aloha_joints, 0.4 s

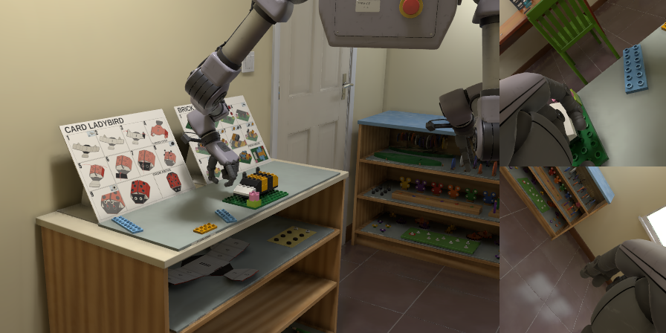R joints -19 6 125 158 68 -166, 376 -258 972, 3 -32 -95, 96 -24 11, 96, tips 15 -12 123, 26 105 124, 5 106 125, -16 106 122, -40 102 103. L joints -5 40 76 73 -95 -124, 260 475 861, 0 0 -100, 37 93 0, 19, tips 16 -23 108, 23 -70 109, 5 -44 74, -11 -40 66, -27 -38 60. Torso joints 635. Base. Camera -1326 -56 1361, 93 26 -25, 27 -96 1
[-0.088, 0.704, 1.318, 1.281, -1.652, -2.171, 0.20, 0.016, -0.023, 0.108, 0.023, -0.070, 0.109, 0.005, -0.044, 0.074, -0.011, -0.040, 0.066, -0.027, -0.038, 0.060, -0.332, 0.098, 2.179, 2.754, 1.194, -2.899, 1.00, 0.015, -0.012, 0.123, 0.026, 0.105, 0.124, 0.005, 0.106, 0.125, -0.016, 0.106, 0.122, -0.040, 0.102, 0.103, 0.635, 0.000, 0.000, 0.000]

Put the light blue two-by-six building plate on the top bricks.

[-0.090, 0.706, 1.320, 1.282, -1.652, -2.170, 0.20, 0.016, -0.022, 0.108, 0.023, -0.070, 0.109, 0.005, -0.044, 0.074, -0.011, -0.040, 0.066, -0.027, -0.038, 0.059, -0.332, 0.098, 2.180, 2.756, 1.194, -2.899, 1.00, 0.015, -0.012, 0.123, 0.026, 0.105, 0.124, 0.005, 0.106, 0.125, -0.016, 0.106, 0.122, -0.040, 0.102, 0.103, 0.635, 0.038, -0.062, 0.203]
